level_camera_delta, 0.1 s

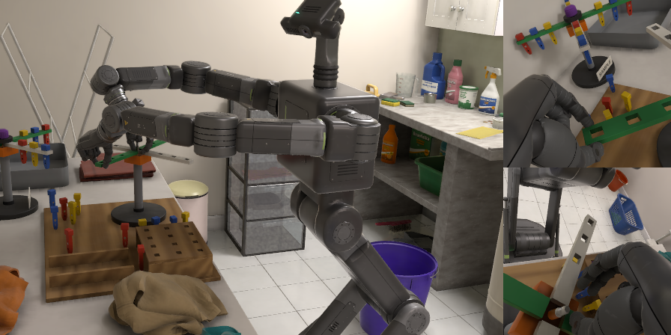R -318 495 1702, 2 100 -3, 89 -4 -45, 27, tips 16 28 123, 23 69 125, 6 69 125, -10 41 64, -21 39 58. L -401 503 1567, 0 93 37, 91 15 -38, 9, tips 15 -31 125, 16 -63 125, 7 -45 62, -10 -43 56, -22 -42 51. Base. Camera 1542, 1 30 95, 100 -4 0

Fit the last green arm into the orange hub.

R500513501500500499506t500494502i501499500m500500500r500500501l500500502 L499499500500500500491t501488497i502511497m500500500r500501500l501500500 B500500500
